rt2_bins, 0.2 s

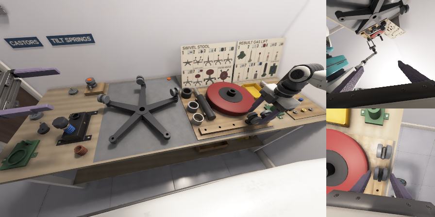R 375 -574 88, 0 0 -100, -100 2 0, 70. L 494 285 331, 0 -100 0, 95 0 31, 128. Base. Head -12 50. Camera 145 -16 560, 63 -13 -77, -21 -98 0

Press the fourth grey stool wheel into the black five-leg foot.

0 128 128 118 127 129 130 195 128 128 128 128 128 128 0 128 128 128 128 128
